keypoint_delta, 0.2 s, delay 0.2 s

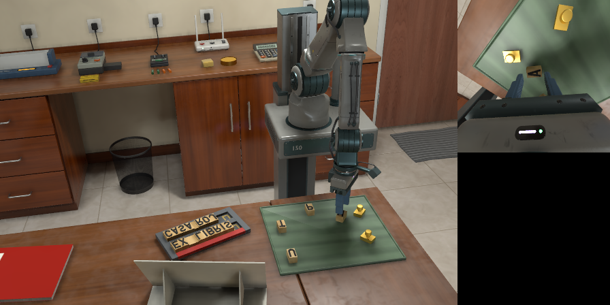R 297 872 1204, 0 100 0, -52 0 -85, 44. Base. Camera 928, -3 49 87, 100 5 0

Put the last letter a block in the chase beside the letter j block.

R499507499500499500499499500 B500500500
